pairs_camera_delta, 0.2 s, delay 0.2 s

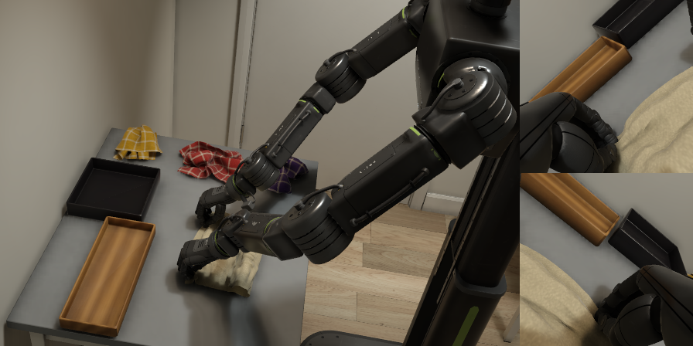R -122 125 1575, -15 81 57, -97 -22 5, 0, tips 13 44 99, 17 48 104, 3 46 103, -11 47 102, -24 48 92. L -146 216 1458, -13 72 68, 98 22 -4, 0, tips 13 -40 100, 18 -50 105, 3 -47 104, -11 -46 102, -23 -47 92. Base. Camera 1111, 11 -77 -63

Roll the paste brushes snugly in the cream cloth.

R: position x=+3 y=+2 z=+2 rotation rx=+0.0 ry=+0.2 rz=-0.2 thumb thumb_x=+2 thumb_y=+12 thumb_z=-6 index index_x=+0 index_y=-13 index_z=-5 middle middle_x=+1 middle_y=-4 middle_z=-1 ring ring_x=+0 ring_y=-2 ring_z=+0 little little_x=+0 little_y=-2 little_z=+0 | L: position x=+3 y=+3 z=+1 rotation rx=-0.1 ry=+0.1 rz=-0.2 thumb thumb_x=+2 thumb_y=-15 thumb_z=-8 index index_x=-1 index_y=+16 index_z=-6 middle middle_x=+1 middle_y=+4 middle_z=-1 ring ring_x=+0 ring_y=+2 ring_z=+0 little little_x=+0 little_y=+1 little_z=+0 | base forward=+0 left=+0 turn_left=+0.0
